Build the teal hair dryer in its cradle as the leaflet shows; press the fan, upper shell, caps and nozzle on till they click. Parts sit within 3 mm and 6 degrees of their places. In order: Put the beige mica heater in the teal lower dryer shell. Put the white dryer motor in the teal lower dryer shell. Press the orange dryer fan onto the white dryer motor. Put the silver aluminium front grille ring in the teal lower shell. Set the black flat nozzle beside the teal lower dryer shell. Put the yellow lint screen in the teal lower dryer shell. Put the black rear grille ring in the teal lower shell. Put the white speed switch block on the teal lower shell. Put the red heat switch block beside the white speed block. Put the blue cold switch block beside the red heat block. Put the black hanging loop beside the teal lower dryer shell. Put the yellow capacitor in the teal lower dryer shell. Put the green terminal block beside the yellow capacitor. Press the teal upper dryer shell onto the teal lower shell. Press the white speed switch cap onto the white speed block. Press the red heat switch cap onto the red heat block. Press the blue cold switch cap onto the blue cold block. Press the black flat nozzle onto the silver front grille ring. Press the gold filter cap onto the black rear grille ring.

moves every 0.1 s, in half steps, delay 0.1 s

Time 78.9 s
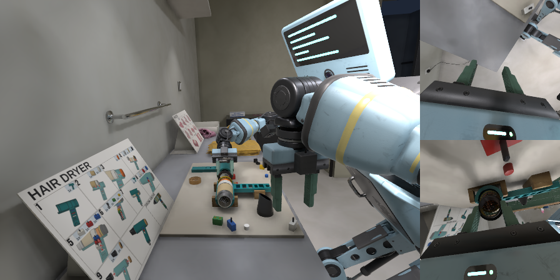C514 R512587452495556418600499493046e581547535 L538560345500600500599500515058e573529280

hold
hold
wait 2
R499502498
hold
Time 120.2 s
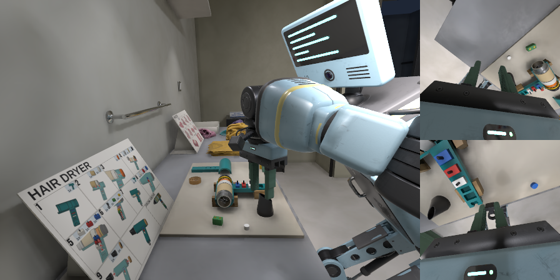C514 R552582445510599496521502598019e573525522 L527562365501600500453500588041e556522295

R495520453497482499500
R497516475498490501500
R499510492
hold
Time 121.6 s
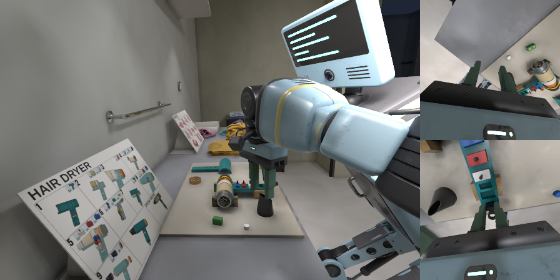C514 R550589436511599495508504600019e566530513 L527562365500600500453500588041e556522295

R495502504
R496504506
R496502506
R497502503
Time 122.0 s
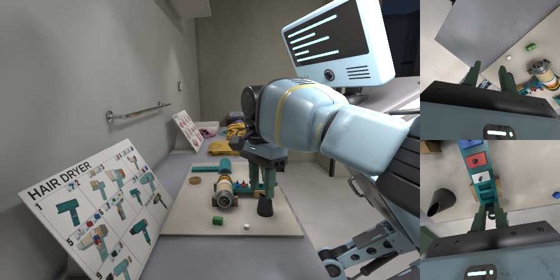C514 R550589437512599495508504600019e566530513 L527562365500600500453500588041e556522295

R497504503502502499500
R499506503
R500506500
R500504500
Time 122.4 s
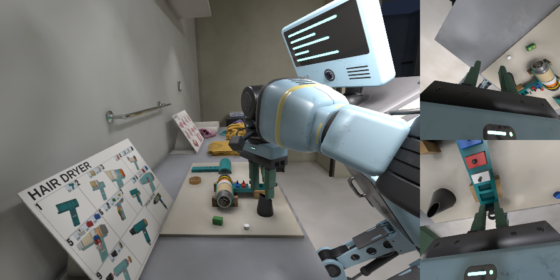C514 R550590436512599494508505600019e566531513 L528562365500600500453500588041e556522295

R500502500
hold
hold
R502504499503500509500
R504506499508500516500
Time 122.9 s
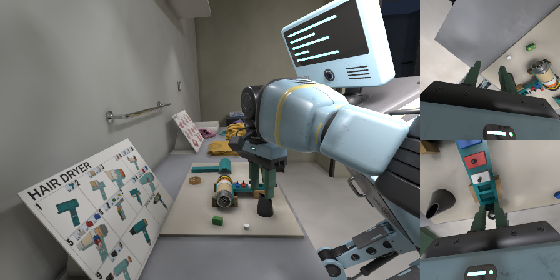C514 R550590436512599495509504600019e566531513 L527562365500600500453500588041e556522295

R503508497507498514500
R501508497505498509500
R500504500501500504500
hold
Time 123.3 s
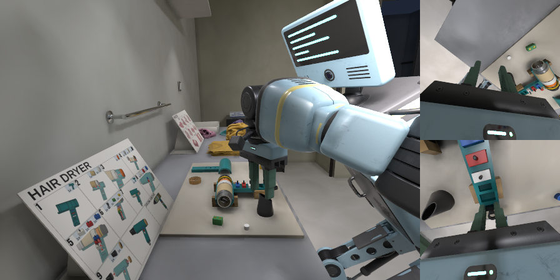C514 R551592436502600500508500600019e565529511 L527562365500600500453500588041e556522295

hold
hold
R500500500500500500512
hold
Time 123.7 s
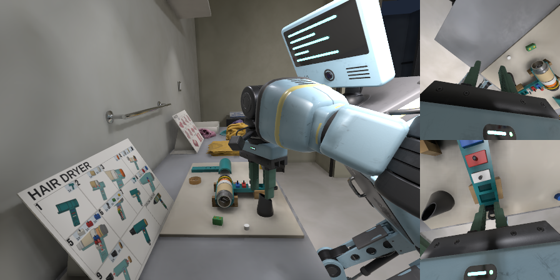C514 R551592436502600500508500600019e566529511 L527562365500600500453500588041e556522295

hold
hold
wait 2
R501490502500502500500
R501478504500504500500
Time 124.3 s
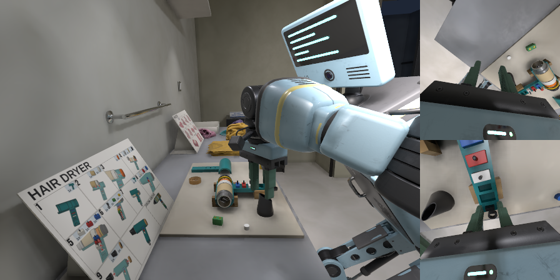C514 R551592436502600500508500600031e566529511 L527562365500600500453500588041e556522295

R504470516500514500500e513474512
R504466528500528500509e520472527
R507470547500544500500e529482543
R510480560500556500500e537486553
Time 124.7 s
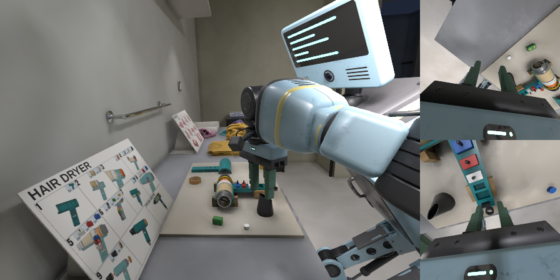C514 R551586439501600500519500598039e568525514 L527562365501600500453500588041e556522295

R512490568502564499500e542486557
R511492571502568499500
R512496572500568500500
R512500572500568500500
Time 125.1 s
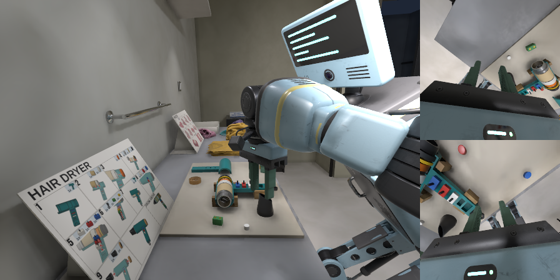C514 R554583453501600500561499579040e577522526 L527562365500600500453500588041e556522295

R512502572502568499500e554500553
R513504570502568499500e557498551
R513506570500568500500e558506547
R512510572500568500500e559512544
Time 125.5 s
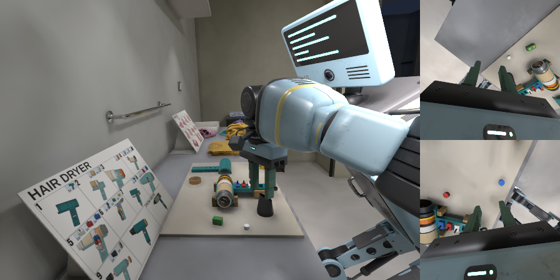C514 R556583469501600500592499538040e590522539 L527562365500600500453500588041e556522295

R510512573500568500500e560516542
R512514572502568499500e561514539
R514518572502568499500
R513520570500566500500
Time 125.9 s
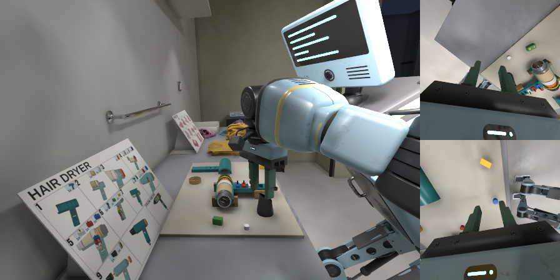C514 R559586485500600499599499487040e603526548 L527562365501600500453500588041e556522295

R512520566500562500500
R509518559500554500500
R505514543501540502500
R503510526502526499500
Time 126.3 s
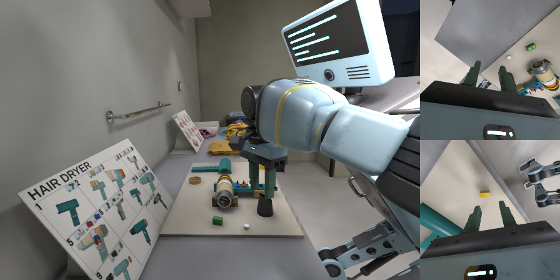C514 R562590500500600499581499441040e618532555 L527562365500600500453500588041e556522295

R502504512502512499500
R501500504500504500500
hold
R500500500
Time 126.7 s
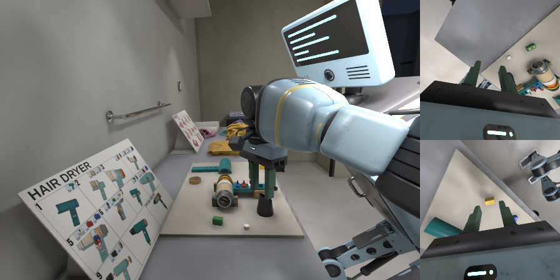C514 R562591503500600499575500434040e619532555 L527562365500600500453500588041e556522295

hold
hold
R500508500
R500516500
R500526500e497500499
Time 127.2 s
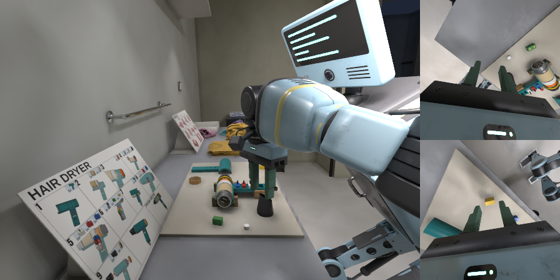C514 R562592503500600499575500434040e619533555 L527562365500600500453500588041e556522295

R500532500
R500526500
R500518500
R500510500
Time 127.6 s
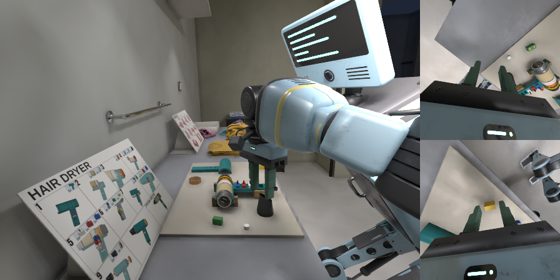C514 R562598503500600499575500434040e618534555 L527562365501600500453500588041e556522295

hold
hold
R500500500502500499478
hold
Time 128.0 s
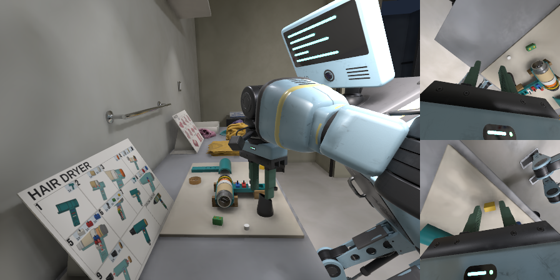C514 R562599503500600499575500434040e618534555 L527562365500600500453500588041e556522295

hold
hold
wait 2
R499490498
R497478491498504501500
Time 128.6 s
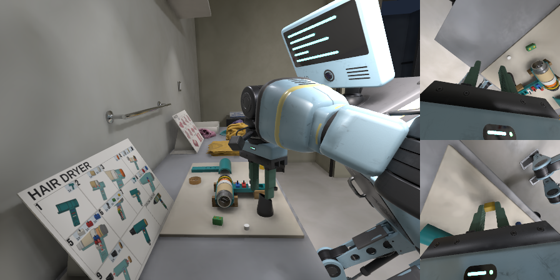C514 R562599503500600500575500434023e618534555 L527562365500600500453500588041e556522295

R491464471498512501500
R485456452499518498500
R476454430499528496500
R469456411499536496500e417454454
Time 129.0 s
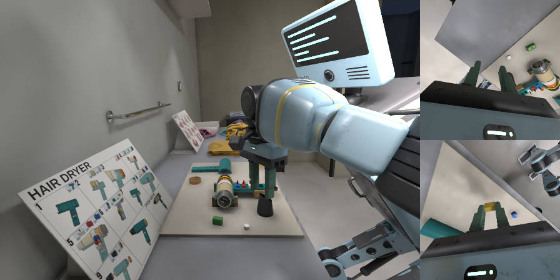C514 R560592497500600499570499429023e613530553 L528562365500600500453500588041e556522295

R467460399499540496500e410450442
R466464397499542496500e414456436
R466470395499542496500e418462428
R466474395499542496500e424464421
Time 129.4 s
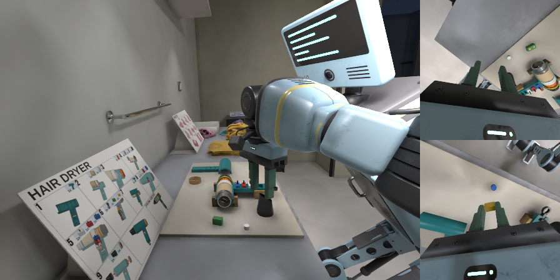C514 R553583476503600499546497411023e594521541 L527562365500600500453500588041e556522295

R465480394499542496500
R465486394499544496500
R467496399500542494500
R470506409500538496500
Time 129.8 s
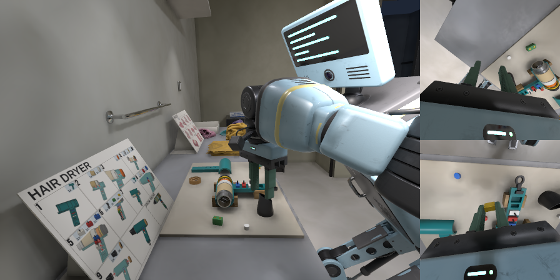C514 R545578450506600497512496401023e574514518 L527562365500600500453500588041e556522295

R478522429499528498500e463500435
R485532452499520498500
R491532476
R497526492500504500500
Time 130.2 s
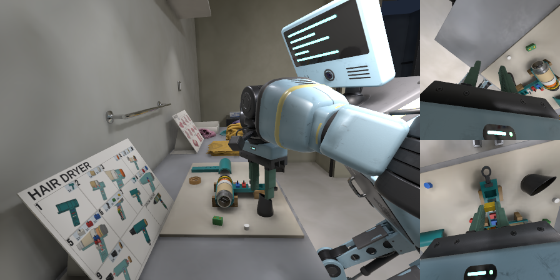C514 R541582437508600496493497400023e569514508 L527562365500600500453500588041e556522295

R500514500
hold
hold
hold
hold
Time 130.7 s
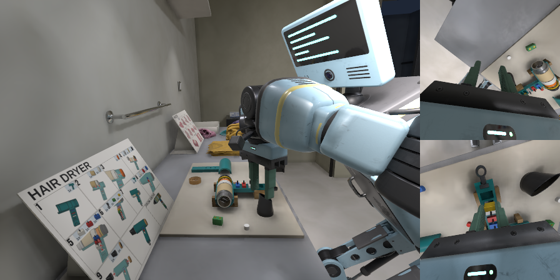C514 R540586436508600496491497400023e567516507 L527562365500600500453500588041e556522295

R501506502
R501514502498498501500
R501516502
R499512503
R496508501
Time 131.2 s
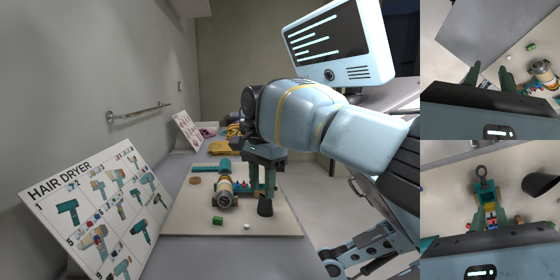C514 R540588436508600495492496400023e567517508 L527562365500600500453500588041e556522295

R496506501
R497504503
R498502505
R496502506
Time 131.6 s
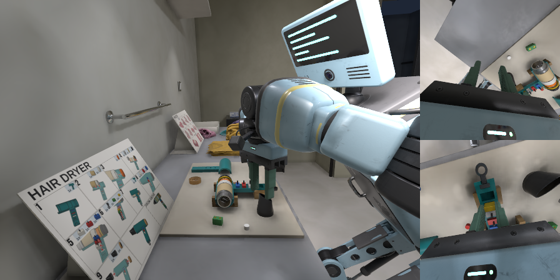C514 R540589437508600495492496400023e567518508 L528562365500600500453500588041e556522295

hold
R497504503
R497506503
R498506501
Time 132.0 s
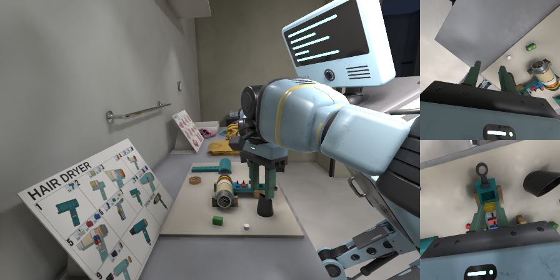C514 R540589437508600495492495400023e567519508 L528562365500600500453500588041e556522295

R500506500
hold
R500502500501500502500
hold
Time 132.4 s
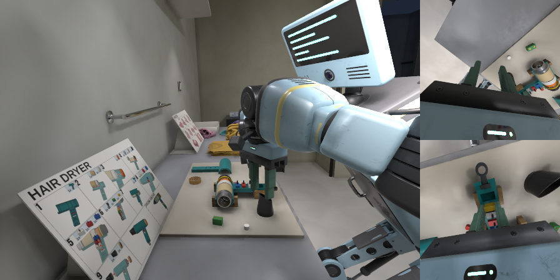C514 R540590437508600495492496400023e567519508 L527562365500600500453500588041e556522295

hold
R499504498504500505500
R501506497508500510500
R501508497506500511500
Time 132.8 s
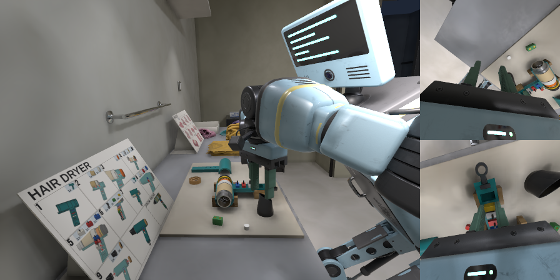C514 R540591437506600496492497400023e567518508 L527562365500600500453500588041e556522295

R502508499505500507500
hold
R500500500501500502500
R500500500
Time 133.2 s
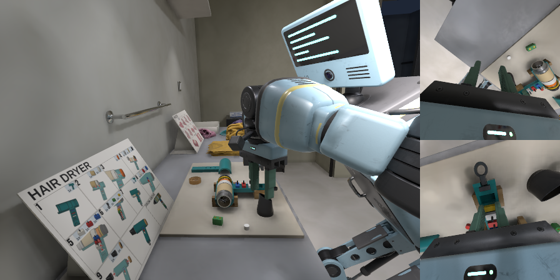C514 R540592437501600500492500400023e567517506 L527562365500600500453500588041e556522295

hold
R500500500500500500512
hold
hold
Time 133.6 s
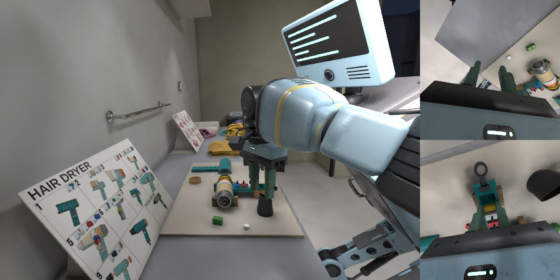C514 R540592437500600500492500400033e567517506 L527562365500600500453500588041e556522295

hold
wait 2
R500490500 L491506510500492500505
R501476504 L480516520500484500500
R505460519500504500500 L466528536498474501500
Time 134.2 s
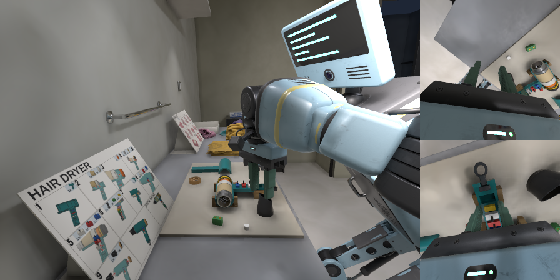C514 R540591437500600500492500400035e567516506 L527563366500600500451500587043e556522296

R509448537500510500500e529468532 L454540549499464503500
R513442559500518500500e542466551 L445550559499456503500
R518442578500522500500e555470567 L440556563500452500500
R523446590500524500500e560490580 L441562565500452500500
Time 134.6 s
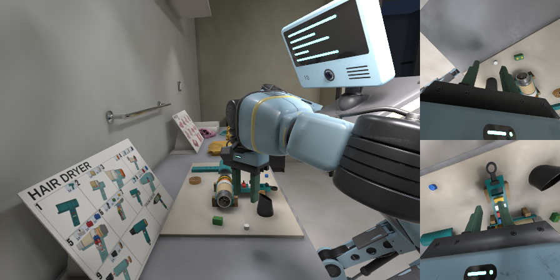C514 R542581444500600500485500401035e573510513 L517571376500600499431500572046e548522305

R525452595499528498500e560514587 L442566562501454502500
R526458599499528498500e560534587 L448564555499458503500
R526462604502528499500 L453558547499464503500
R526468605502530499500e571528572 L468544535501474502500
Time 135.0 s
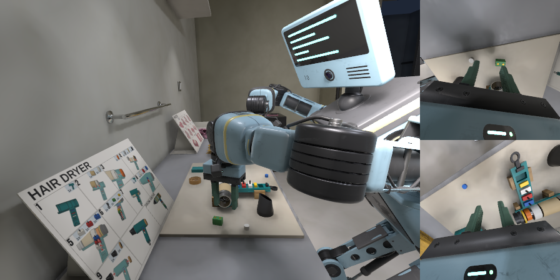C514 R548569468500600500463499407035e591513536 L504586390500600498409500542046e537527323

R527472603500530500500e573532565 L480528522501484502500
R525480597500528500500 L491512510
R522486588502524499500
R515492565501518497500
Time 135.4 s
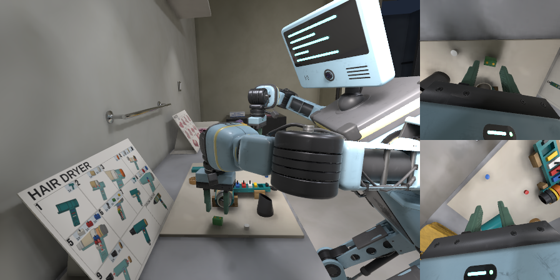C514 R553564487499600499446499416035e603518546 L500592394499600498405500532046e535529326

R509496541499512498500
R505498519500506500500
hold
L500500500
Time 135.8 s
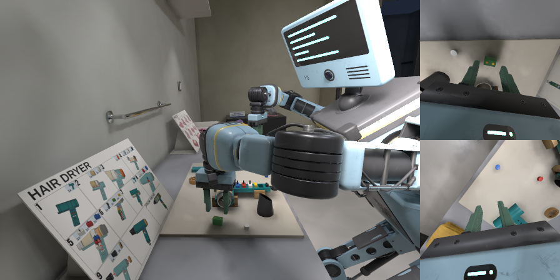C514 R556563497500600499438499422035e611521550 L500592394499600498405499532046e535529326

hold
L500502500
L500508500500498500500
L500518500
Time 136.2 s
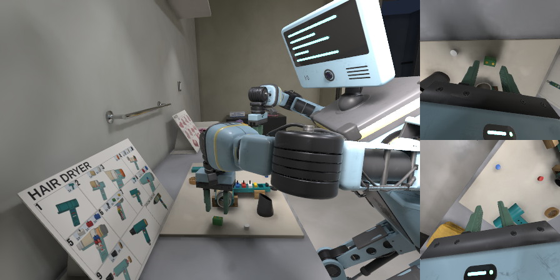C514 R556563497500600500438500422035e611521550 L500592394499600499405499532046e535529326

L501528502
L501532502502500499500
L500526500
L500518500
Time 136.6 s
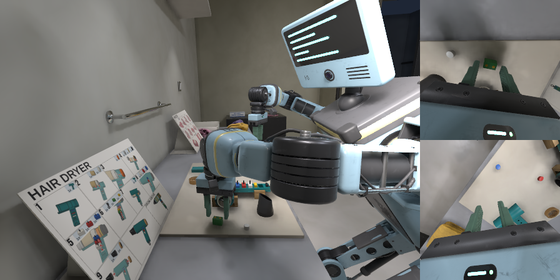C514 R556563497500600500438500422035e611521550 L500598394499600499405499531046e535532326

hold
hold
L500500500501500502478
hold
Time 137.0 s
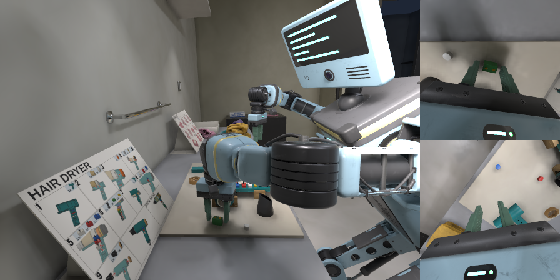C514 R556563497500600500438500422035e611521550 L500599394499600499405499532046e535533326

hold
hold
hold
hold
L501488502499502498500
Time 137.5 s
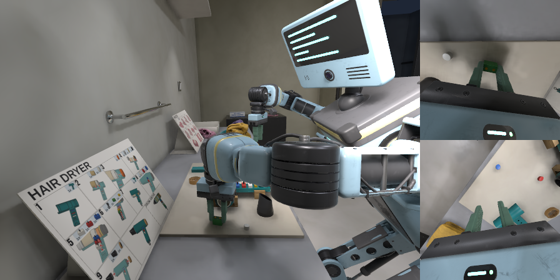C514 R556563497500600500438500422035e611521550 L500599394498600500405499532029e535533326

L507472506499506498500
L520452518498516501500e502472510
L533438532498528501500e502464516
L550432548499544498500e500462528
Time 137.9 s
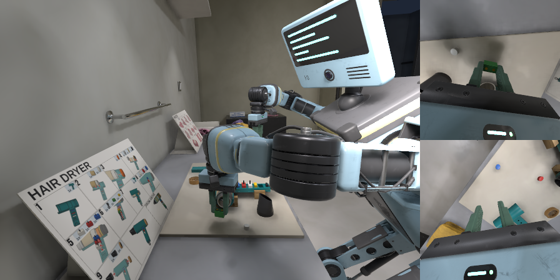C514 R556563497500600500438500422035e611521550 L503592397499600499408499540029e535530327

L565438561499558496500
L572452569499564496500
L576470574500568494500
L579486575500570494500
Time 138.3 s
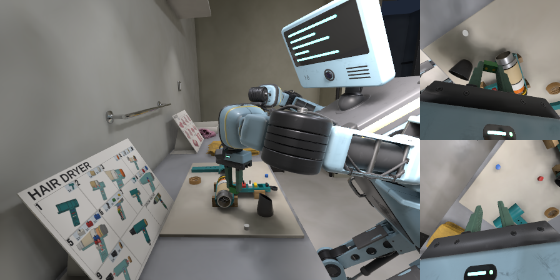C514 R556563497500600500438500422035e611521550 L517580411500600498433502575029e534523335

L580498577500570496500
L579504575502568495500
L576510572502566495500
L563522560503556497500e499508560
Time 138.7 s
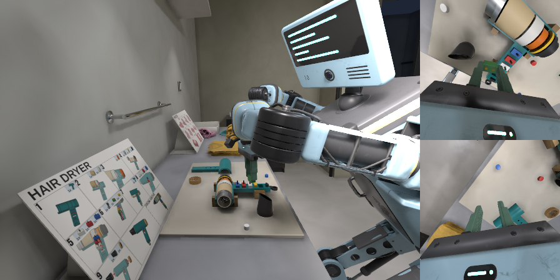C514 R556563497500600500438500422035e610521550 L535580427503600497480504598029e533523350

L547530547501542497500
L527530528501524497500
L513524512501510497500
L503514503500504500500
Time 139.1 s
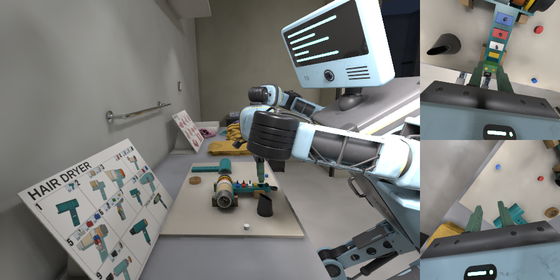C514 R556563497500600500438500422035e610521550 L544585436504600497507503600029e532525361

hold
hold
L500500500
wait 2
L500508500
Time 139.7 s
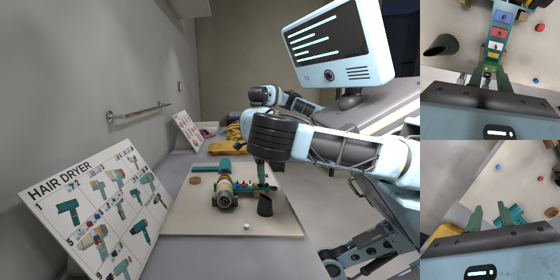C514 R556563497500600500438500422035e610521550 L544587436504600496509503600029e532526362

L498514501502498499500
L498516501
L498512501
L499508503
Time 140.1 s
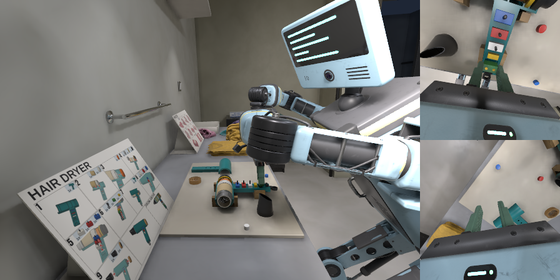C514 R556563497500600500438500422035e610521550 L544589436504600497508502600029e532528361

L497506503
L497504503
L495504504
L495502504
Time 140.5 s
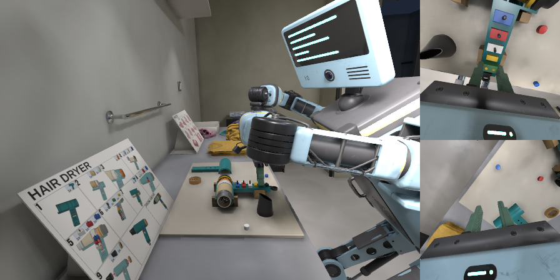C514 R556563497500600500438500422035e611521550 L543590437504600497508503600029e532528362

L495500504
L495502504
L495504504
L496506501
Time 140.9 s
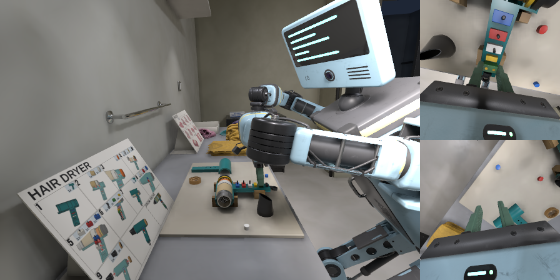C514 R556563497500600500438500422035e610521550 L543590437505600497508503600029e532529362

L498508501
hold
L498502501
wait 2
L500504500504500505500
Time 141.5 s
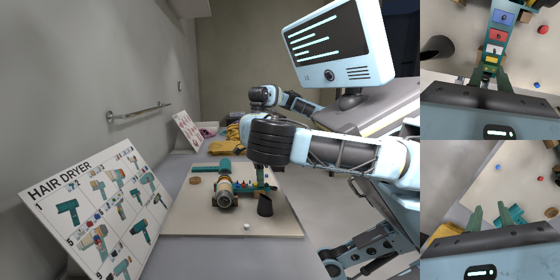C514 R556563497500600500438500422035e610521550 L543591437504600497508503600029e532529362

L499508498505500509500
L499508498505500507500
L500508500504500505500
hold
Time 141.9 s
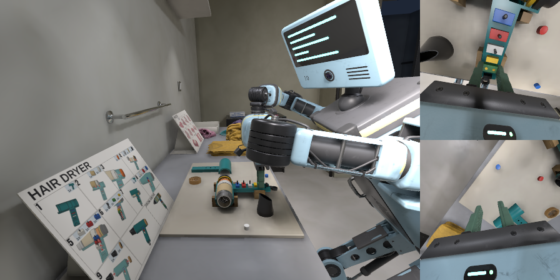C514 R556563497500600500438500422035e610521550 L544593437500600500508500600029e532529361

hold
L500504500500500500512
hold
hold
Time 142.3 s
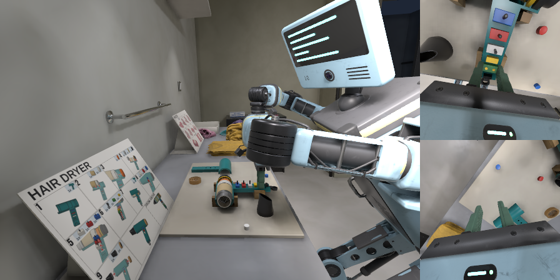C514 R556563497500600500438500422035e610521550 L544593437499600501508499600031e532529360

hold
hold
hold
R482506502500494500523 L500492496
